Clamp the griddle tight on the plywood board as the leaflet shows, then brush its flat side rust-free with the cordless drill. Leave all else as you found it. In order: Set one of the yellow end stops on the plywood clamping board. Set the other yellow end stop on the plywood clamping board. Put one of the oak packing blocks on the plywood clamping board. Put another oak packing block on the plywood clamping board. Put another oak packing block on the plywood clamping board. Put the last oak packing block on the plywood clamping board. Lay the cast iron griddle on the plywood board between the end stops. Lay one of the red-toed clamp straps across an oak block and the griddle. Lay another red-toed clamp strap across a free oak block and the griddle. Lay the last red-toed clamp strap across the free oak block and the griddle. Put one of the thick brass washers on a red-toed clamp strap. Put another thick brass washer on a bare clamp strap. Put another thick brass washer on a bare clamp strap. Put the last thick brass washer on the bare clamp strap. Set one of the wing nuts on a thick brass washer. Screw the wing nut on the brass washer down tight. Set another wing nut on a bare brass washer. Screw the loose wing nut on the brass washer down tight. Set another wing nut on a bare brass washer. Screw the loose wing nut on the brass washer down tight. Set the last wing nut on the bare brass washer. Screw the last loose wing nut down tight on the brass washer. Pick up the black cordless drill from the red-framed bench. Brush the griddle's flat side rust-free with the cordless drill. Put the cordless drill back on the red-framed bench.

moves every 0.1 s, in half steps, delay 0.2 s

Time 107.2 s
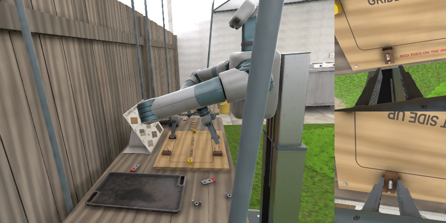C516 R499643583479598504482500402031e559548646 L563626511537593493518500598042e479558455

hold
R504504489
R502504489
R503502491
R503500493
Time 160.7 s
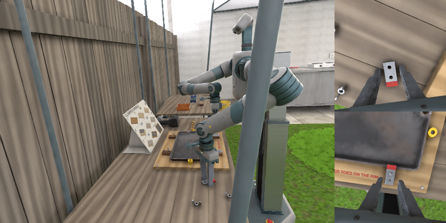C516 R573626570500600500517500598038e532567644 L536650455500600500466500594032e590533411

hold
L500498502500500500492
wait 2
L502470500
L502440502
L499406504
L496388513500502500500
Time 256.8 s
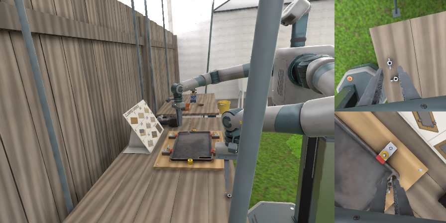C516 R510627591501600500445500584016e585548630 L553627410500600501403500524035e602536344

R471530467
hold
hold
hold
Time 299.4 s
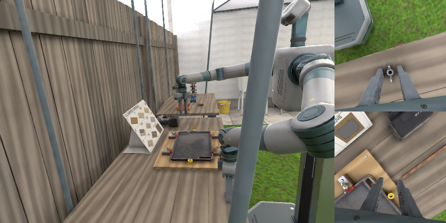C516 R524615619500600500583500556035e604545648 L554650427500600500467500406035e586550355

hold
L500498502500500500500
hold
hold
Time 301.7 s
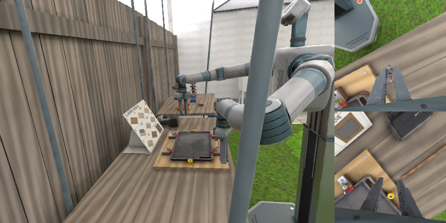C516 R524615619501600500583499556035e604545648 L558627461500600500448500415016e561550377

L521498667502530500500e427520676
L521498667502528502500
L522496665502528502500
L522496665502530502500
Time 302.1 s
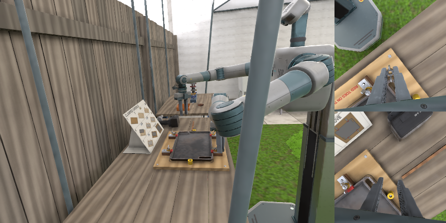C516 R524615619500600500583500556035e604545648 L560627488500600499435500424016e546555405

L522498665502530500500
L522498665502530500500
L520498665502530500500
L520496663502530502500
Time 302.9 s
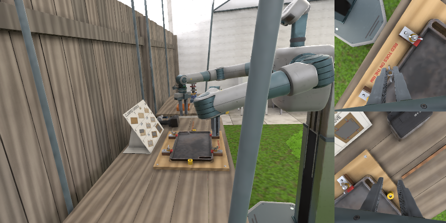C516 R524615619500600500583500556035e604545648 L566627540500600499414500449016e540557460

L515516623502522502500
L509530584502514502500
L504530542502508502500
L501518516
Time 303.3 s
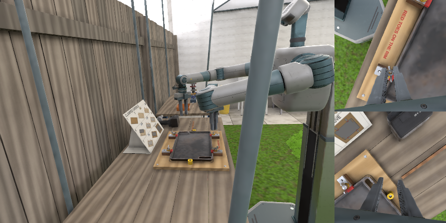C516 R524615619500600500583500556035e604545648 L569627565500600499407500463016e547556484

hold
hold
hold
hold
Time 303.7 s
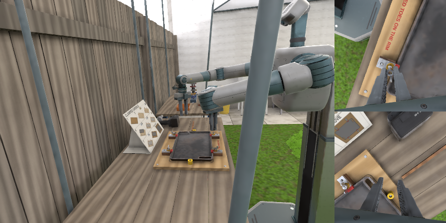C516 R524615619500600500583500556035e604545648 L570631571500600500406500466016e549558488

R502498498
L501498496
L501500494
hold
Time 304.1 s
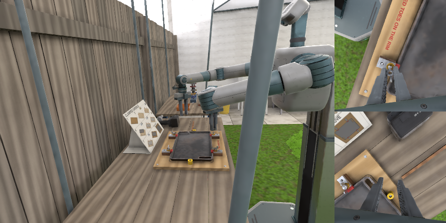C516 R524615619500600500583500556035e604545648 L570631571500600500406500466016e550558488

hold
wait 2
L502502498
L502506498
L502510498
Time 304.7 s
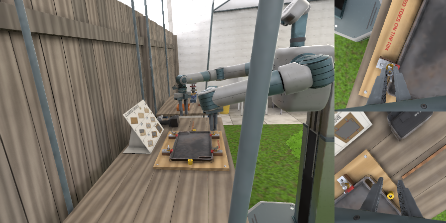C516 R524615619500600500583500556035e604545648 L570632570500600500406500466016e549558488

L502512498
L500512498
L500512498
L500512498
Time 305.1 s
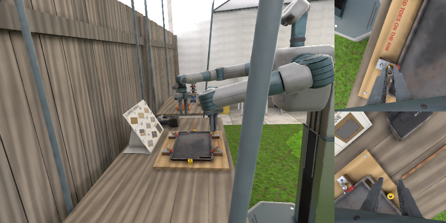C516 R524615619500600500583500556035e604545648 L570633570500600500406500466016e550559488

L502512498
L502512498
L502512498
hold
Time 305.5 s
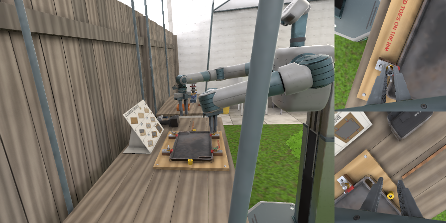C516 R524615619500600500583500556035e604545648 L570635570500600500406500466016e550560488

hold
L502498498
hold
hold
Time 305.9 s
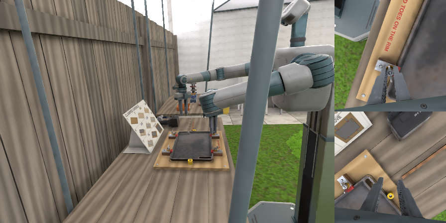C516 R524615619500600500583500556035e604545648 L570636570500600500406500466016e550561488

hold
hold
hold
L501498496500546500500
L501498496500592500500
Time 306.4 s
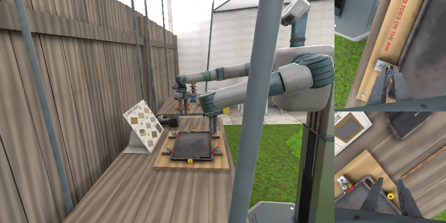C516 R524615619500600500583500556035e604545648 L570636570500600500406500466016e550561488

L501498496500628500500
L501498496500634500524
L501498496500602500500
L502498498500560500500
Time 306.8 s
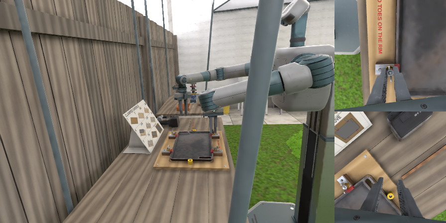C516 R524615619500600500583500556035e604545648 L570636570500600500402500521034e549558488

hold
L504496497
L507488495e499490504
L515482495e499488506
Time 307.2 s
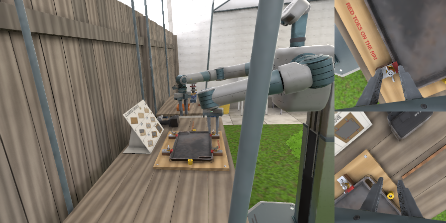C516 R524615619500600500583500556035e604545648 L570636570500600500411500545040e549557488

L526482507500492500500e505490517
L537488524500482500500
L545494526500476500500
L550498515500472500500
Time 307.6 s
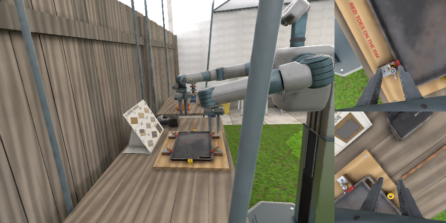C516 R524615619500600500583500556035e604545648 L573634571500600500410500543040e550555490

L546500494500470500500
L540498474500470500500
L525498457500470500500
L507498448500470500500
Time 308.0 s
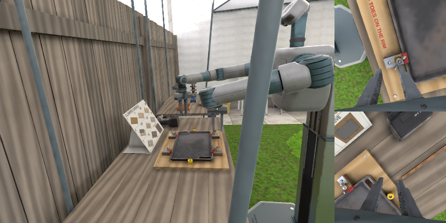C516 R524615619500600500583500556035e604545648 L579634572500600500404500528040e551557493

L487498450500470500500
L472500456500470500500
L463500478500470500500
L459500499500472500500
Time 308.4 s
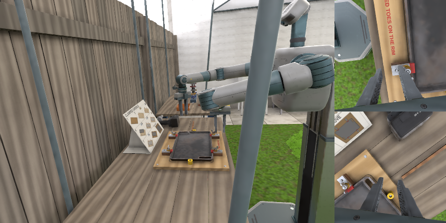C516 R524615619500600500583500556035e604545648 L579634566500600500401500514040e549558488

L462498523500470500500
L467498543500470500500
L482498556500470500500
L499498563500472502500
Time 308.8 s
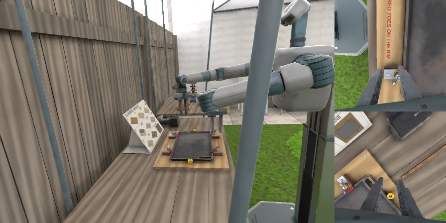C516 R524615619500600500583500556035e604545648 L573634566500600500400500498040e548559485

L517498558500472502500
L531498545502472502500
L540498521502472500500e517506527
L546498498502470500500
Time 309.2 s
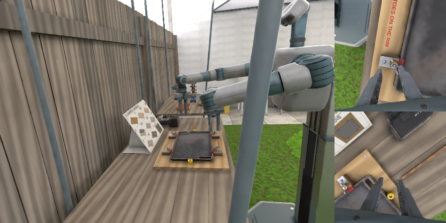C516 R524615619500600500583500556035e604545648 L572635575500600499402500482041e552559493

L544498476502470500500
L537498459500470500500
L519500450500470500500
L501500449500470498500
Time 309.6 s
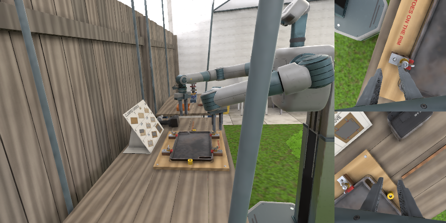C516 R524615619500600500583500556035e604545648 L578634576499600500406499467040e554560495

L479500461500472500500
L463498476500472500500
L455498498500472500500
L448498516500470500500
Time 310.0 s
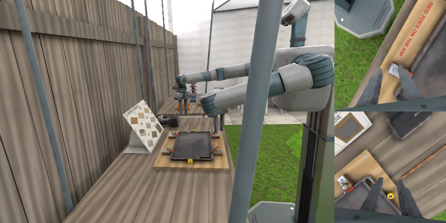C516 R524615619500600500583500556035e604545648 L578635569500600501413500451039e551563488

L452498537500470500500
L463498552500470500500
L482498556500470502500
L503498552500470502500
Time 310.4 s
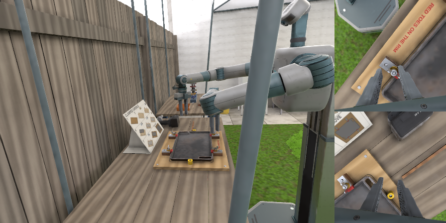C516 R524615619500600500583500556035e604545648 L571635572500600500421500439040e551563488

L523498536500472502500
L538498519502472502500e517504527
L549498501502472500500
L552498482502472500500
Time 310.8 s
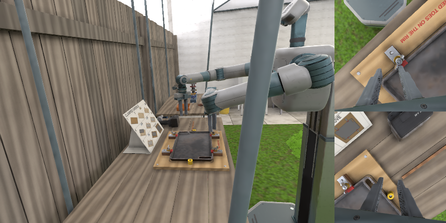C516 R524615619500600500583500556035e604545648 L572635580500600499434499425040e556563496

L543498466502470500500
L528498454500470500500
L502498455500470500500
L483500461500470498500
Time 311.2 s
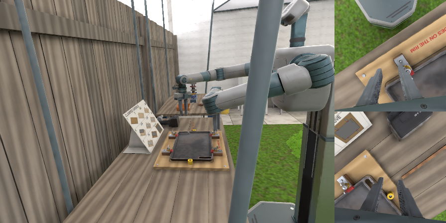C516 R524615619500600500583500556035e604545648 L578635577499600500444500417040e556565496

L460500473500470498500
L446500485500470498500
L440500505498470500500
L441500521498472500500
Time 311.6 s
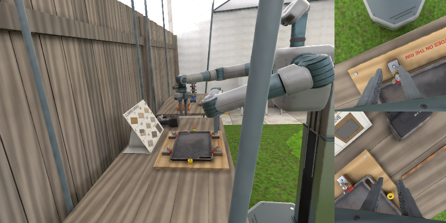C516 R524615619500600500583500556035e604545648 L575635572500600501459501409040e554567490

L454498537500472502500
L473498544500472502500
L499498541500470502500
L521496537502470502500
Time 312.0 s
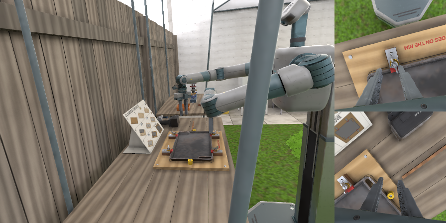C516 R524615619500600500583500556035e604545648 L566635576500600499476500403040e555566492

L539496525502472502500e519506527
L551498511502472500500e515510516
L559498491502472500500
L546498473500470500500
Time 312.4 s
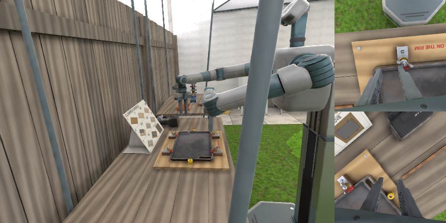C516 R524615619501600500583500556035e604545648 L568635581500600500489500401040e557567496

L527498460500470500500
L502498455500470500500
L480498455500470498500
L462500460500472498500
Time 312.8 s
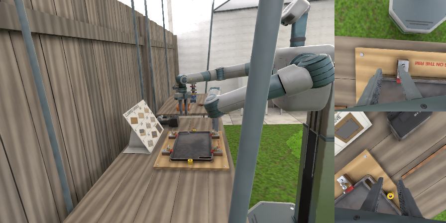C516 R524615619500600500583500556035e604545648 L575635577499600500507500400039e557570493

L458500473500480498500
L465500484500488500488
L483498487
L503498485
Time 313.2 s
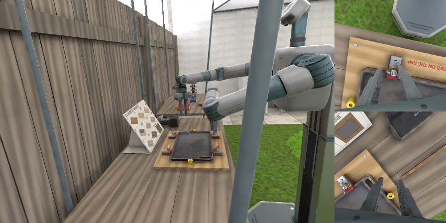C516 R524615619500600500583500556035e604545648 L570635572500600500519500402038e555571489

L512498486
hold
hold
L504498497500500500485
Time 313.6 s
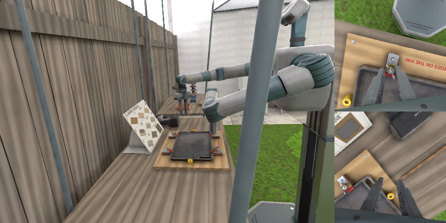C516 R524615619500600500583500556035e604545648 L569635570500600500521500402028e554572487

hold
hold
hold
hold
